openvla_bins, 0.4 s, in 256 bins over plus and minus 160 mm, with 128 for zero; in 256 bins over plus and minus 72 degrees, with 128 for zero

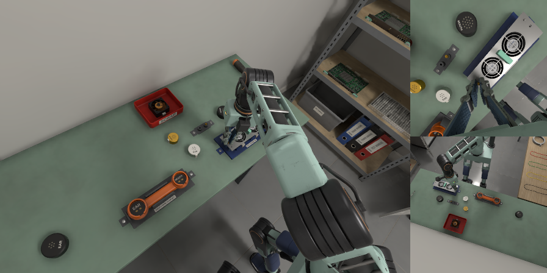R 84 9 801, -16 51 84, 98 1 17, 8. Base. Camera 722, 15 -52 -84

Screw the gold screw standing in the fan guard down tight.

127 128 128 134 110 96 43 128 128 128
